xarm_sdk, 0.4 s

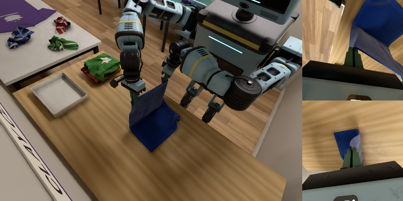R 540 -159 239, 5 21 -98, 2 -98 -21, 3. L 314 -157 242, -1 -17 -98, 97 25 -6, 3. Base. Camera 874 183 844, -50 -37 -78, -68 72 10
right.set_servo_cartesian([540.3, -159.4, 238.7, -168.1, -3.2, 0.3])
right.set_gripper_position(22)
left.set_servo_cartesian([313.5, -157.0, 242.3, -176.8, 9.5, 105.2])
left.set_gripper_position(25)
base.move(0.0, 0.0, 0.0)

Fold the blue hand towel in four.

right.set_servo_cartesian([540.6, -159.4, 238.9, -168.3, -3.3, 0.3])
right.set_gripper_position(8)
left.set_servo_cartesian([313.4, -156.9, 242.4, -176.8, 9.5, 105.2])
left.set_gripper_position(42)
base.move(0.1, 0.1, 0.0)
